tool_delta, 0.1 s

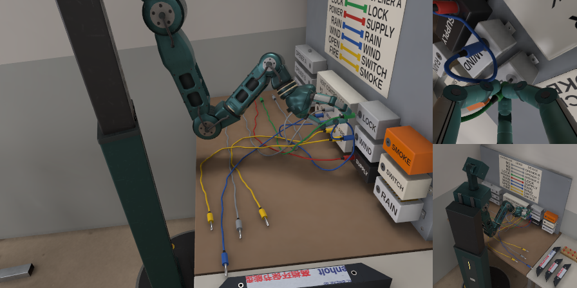R 306 405 755, 87 24 -42, 36 -91 22, 7, tips 0 -15 152, 4 3 149, -13 7 152. Base. Camera 605, -6 52 85, 99 11 0

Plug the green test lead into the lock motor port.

R502501504500500500493t500513494i493496495m515491492 B500500500
